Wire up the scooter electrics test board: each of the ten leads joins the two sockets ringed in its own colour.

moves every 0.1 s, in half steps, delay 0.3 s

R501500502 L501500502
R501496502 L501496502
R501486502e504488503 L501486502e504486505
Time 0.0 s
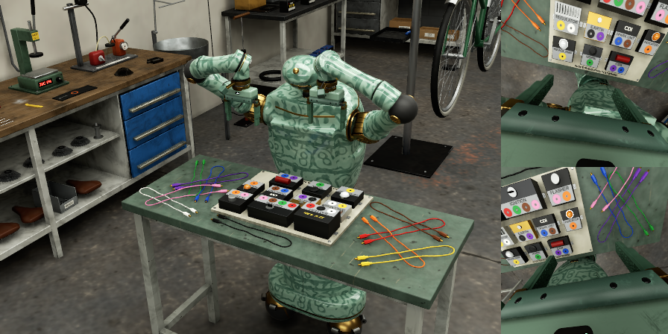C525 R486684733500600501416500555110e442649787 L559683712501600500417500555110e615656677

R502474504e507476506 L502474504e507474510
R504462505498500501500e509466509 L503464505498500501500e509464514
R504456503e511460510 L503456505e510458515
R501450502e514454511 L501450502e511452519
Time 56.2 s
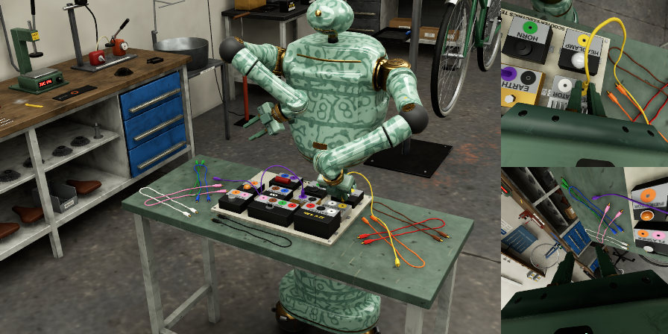C525 R489694730420556522535573442040e480619740 L570735677531583547584500445011e618658657

R473500520478532507500
R471500518477530508500
R473500520477532508500e476496525
R473502520479532509500
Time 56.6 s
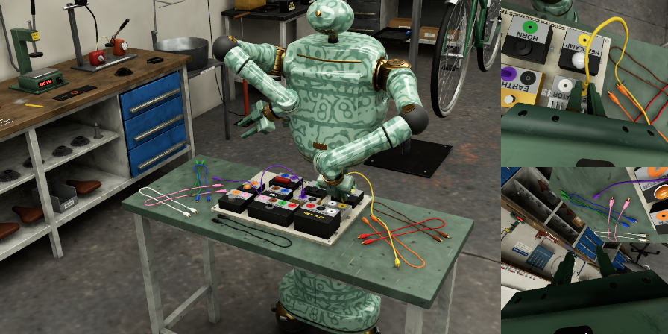C525 R483693734423557530516562423040e474618745 L570736677530583547584500445011e618658657

R473502520479532509500
R471502521480532510500
R471502521480532510500
R472504523482534512500
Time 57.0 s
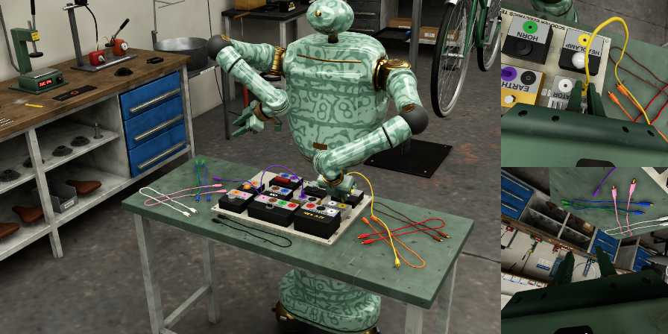C525 R477693738428558538493549413040e468619751 L570736677530583547584500445011e618658657

R472504523483534511500
R473504520483532511500
R471506521483534514500
R472506523485534514500e483500525
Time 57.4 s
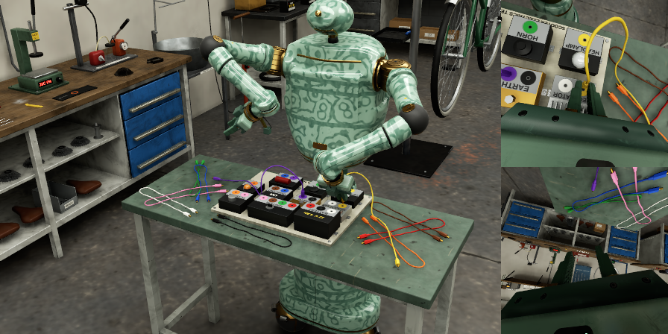C525 R471694743434559547468534412040e462621757 L570736677530583547584500445011e618658657

R472506523485534514500
R472506523486534516500
R472508523488532515500
R471510521489534517500
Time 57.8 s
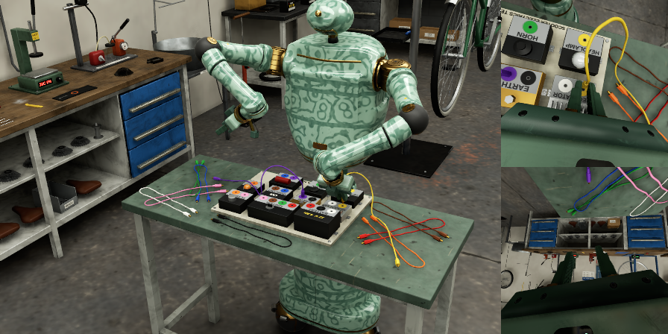C525 R465696747441559555444520419040e457623763 L570736677531583547584500445011e618658657

R475510521490530518500
R484504513495518510500
R496500505498506504500
hold
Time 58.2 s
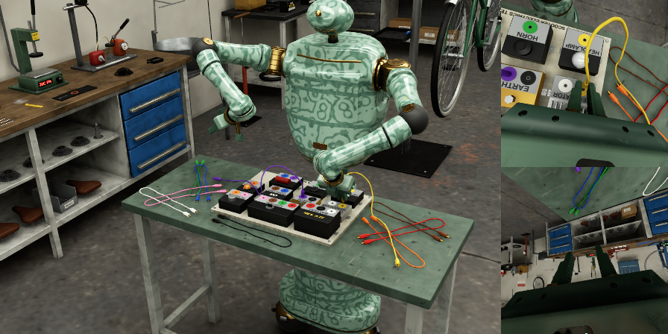C525 R458697752449558564424505435040e453625768 L570736677531583547584500445011e618658657

hold
R503522498 L497500495
R507548496 L496500491
R510574493 L497502492
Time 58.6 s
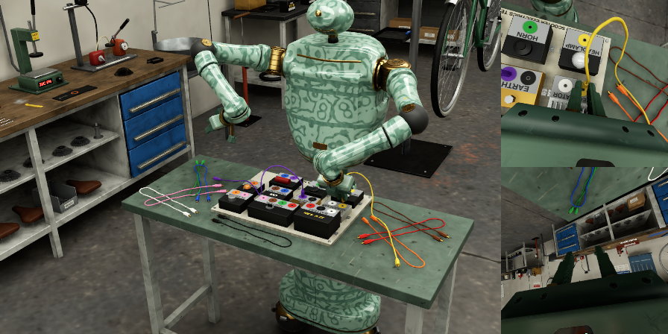C525 R456698754452557566419500441040e452626770 L570736677531583547584500445011e618658657

R513590491 L498504497
R513598491 L500506500
R512596492 L501510502
R510584493 L501512502
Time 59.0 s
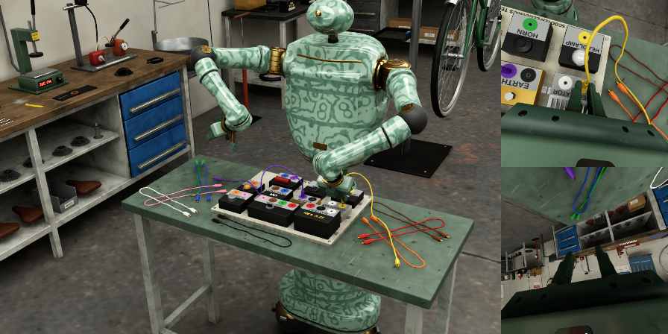C525 R457707753452557566419500441040e452634766 L569736676531583547584500445011e617658658

R507570496 L500512500
R505552497 L501510502
R502534499
R502518499 L501506502
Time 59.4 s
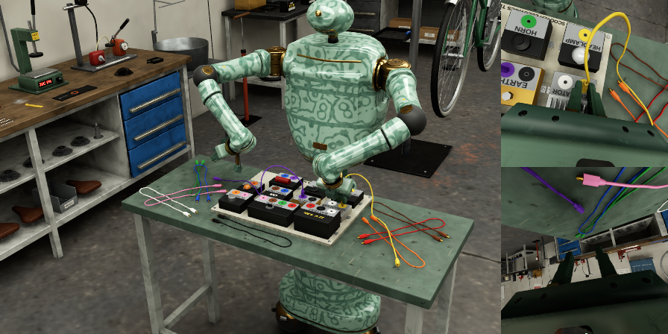C525 R460727751452557567419500441040e454650760 L569738676531583547584500445011e617659658

R500508500
R500502500
hold
hold
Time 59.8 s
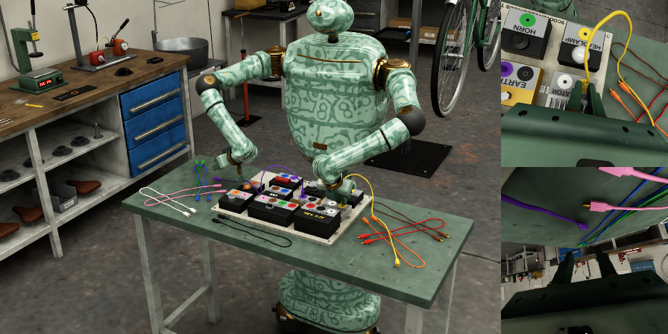C525 R461736751452557566419500441040e455656759 L569738676531583547583500445011e616659658

R493510507500502500489 L501510502
R485524514 L501516502
R482538516 L500520500
R486544511 L500518500
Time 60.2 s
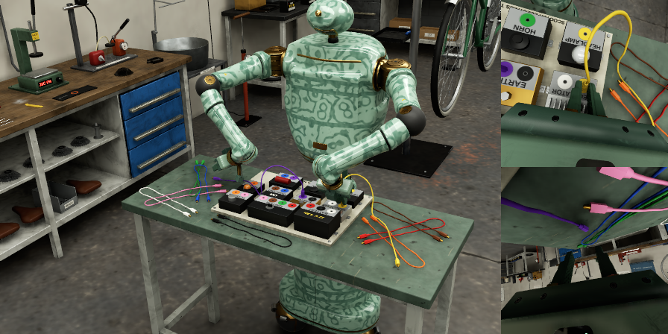C525 R461736751452557566419500441038e455657759 L569739676531583547583500445011e616659658

R492544505 L501520502
R496538500
R497528499
R500516500500498500471 L501514502
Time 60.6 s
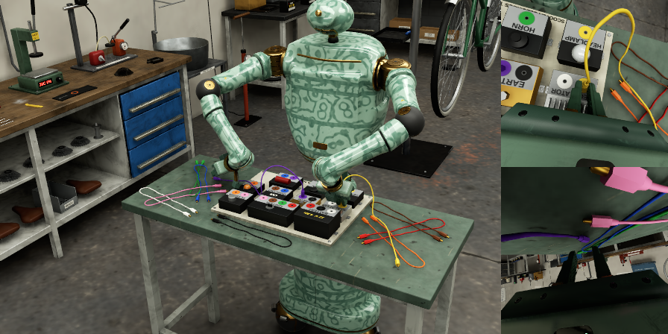C525 R457744754452557567419500442029e455662761 L569740676531582548584500445012e616660658

R502508499 L501508502
L501500502
L499494503
L499490503
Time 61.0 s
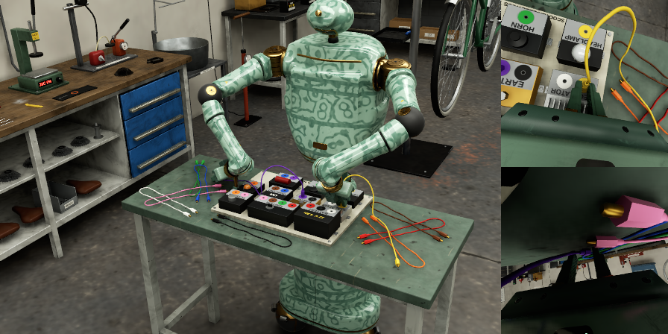C525 R457750754452557567419500441029e456666761 L569740676531582548584500445011e616661658

hold
hold
R499502503497500499500
hold
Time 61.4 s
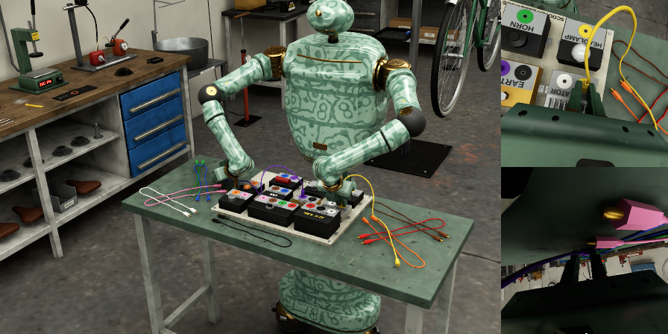C525 R457750754452556567419500441010e456667761 L569740676530583546583500445011e616660658

hold
hold
hold
hold
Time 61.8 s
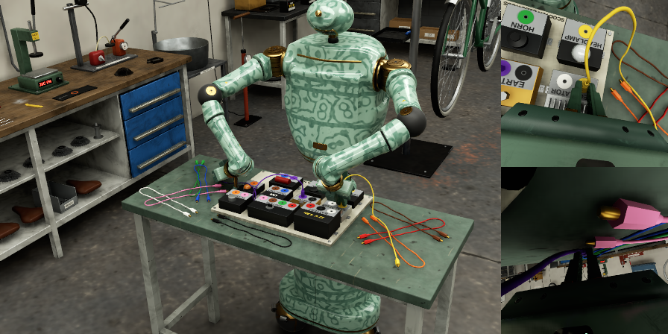C525 R457750754452557567419500442010e456666761 L569740676530583546583500445011e617660658

hold
L501502502
L501512502
L501518502
L501524502
L501522502
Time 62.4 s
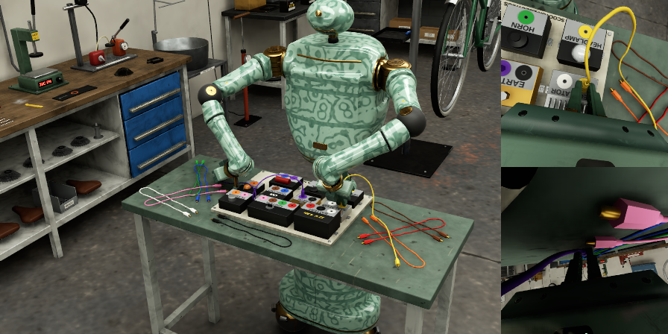C525 R457750754452557567419500441010e456666761 L569740676530583547584500445011e617660658

L501522502
hold
hold
L501510502
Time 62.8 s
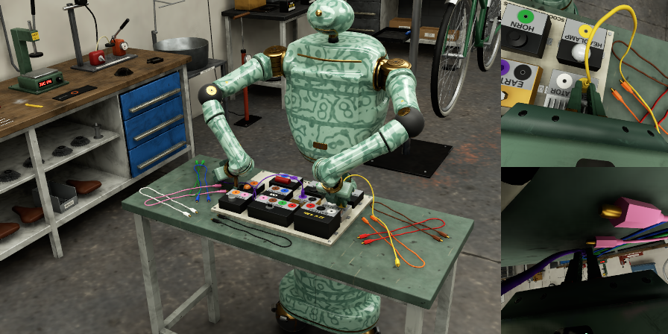C525 R457750754452557566419500441010e456666761 L569741676531582548584500445011e615661658

L501502502
L501496502
L499492503
hold
hold
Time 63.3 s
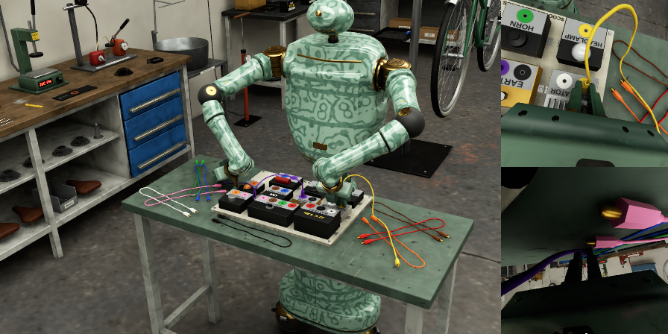C525 R457750754452557567419500442010e456666761 L569741676531583547583500445011e616661658

hold
L499494503502500499510
L499494503502500499509
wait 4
L500496500
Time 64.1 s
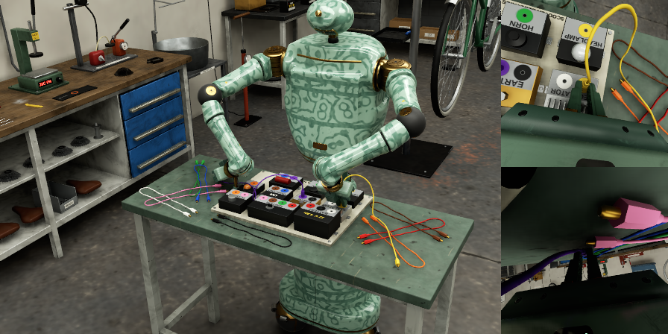C525 R457750754452557567419500442010e456666761 L569741676530583546583500445011e616660658

hold
R500494500 L501492497
R501476502 L500478496
R506458501500498493500 L502462492498500504500
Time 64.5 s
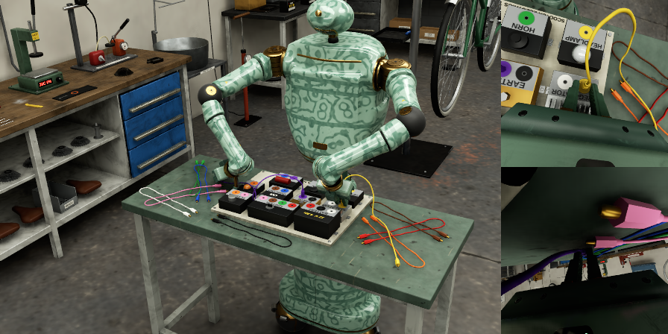C525 R457750754452557567419500442010e456666761 L569740676531583547583500445020e616660658

R512448500499498479500 L505452490495500510500
R519446497499496469500 L506452487491500520500
R524448496498494463500 L504460488491500530500
R530450495498492461500 L504464488490500535520
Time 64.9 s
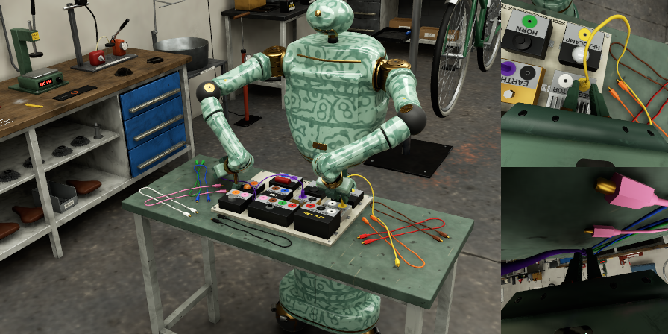C525 R457745754453558566419501441010e455663762 L569736675530583546583501445020e618657657

R535452492497490462500 L506466487486498538500
R540456491495490463500 L507466488486498538500
R543458489493490464500 L508466487488498536500
R547462488493490464500 L508466487488498536500
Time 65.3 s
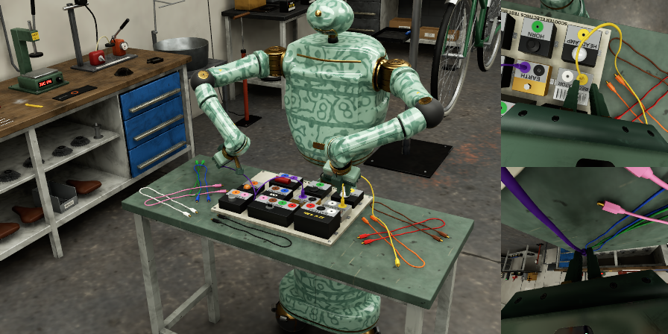C525 R462734753466570563425520437010e449654769 L570727672512591540582514445028e631653657

R551464486492488462500 L510464486488496536500
R553470487490488463500 L513464487488496536500
R556472487489488464500 L514464489489494538500
R558478486487488465500 L515464486491494537500
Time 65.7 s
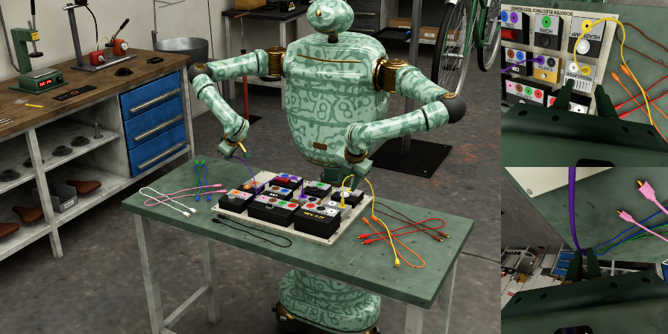C525 R471725750482580557438536430010e447649774 L571719669486594531577530444040e649651662

R560480485487486465500 L516462485490494535500
R560484482485486467500 L516462485490492535500
R561488484483486466500 L518460484489492538500
R561492484481486467500 L522458483489492538500
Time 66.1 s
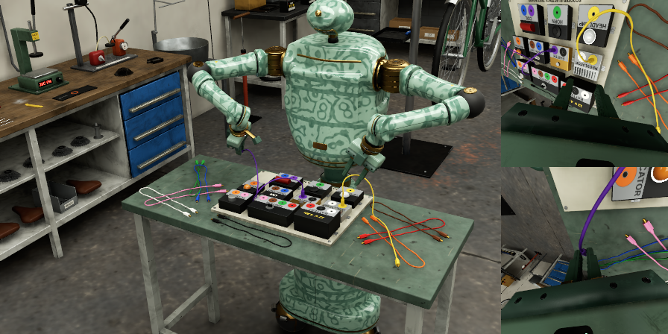C525 R483719747499587550456544422010e446650778 L574711666459589522569546444040e666651670

R563496483481486467500 L526456481490490535500
R563500483480486470500 L526456478491488534500
R565504482478486469500 L529454474491488537500
R563508483476486470500 L534454471491486537500
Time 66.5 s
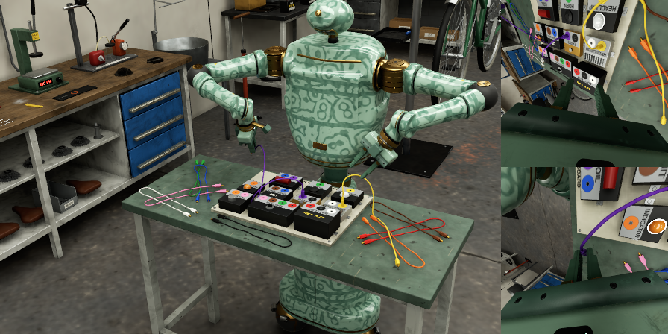C525 R496717743516590540476543413010e446653779 L578703663436576512558558443040e680650682

R562512481476486470500 L539452468490484535500e538500559
R560518482474486471500 L546450461490482535500
R557524482474486474500 L551450450490480533500
R554528484472486475500 L557462434491476527500
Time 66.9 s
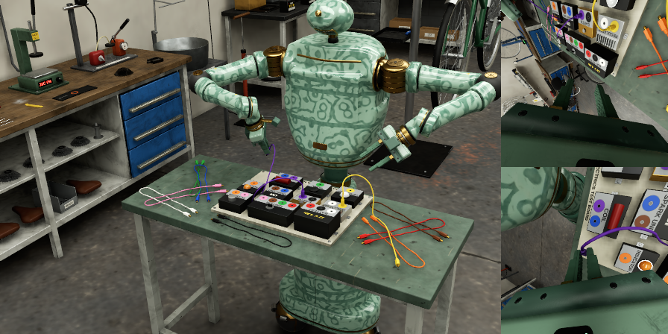C525 R510717739533590528494532405010e446660780 L584693657418557501547568444040e689647694

R550532485472488475500 L559478419490474521500
R545538485474490479500 L552506407488470510500
R539546487481492486500 L536538405486468497500
R530544490490496492500 L519564411487470487500
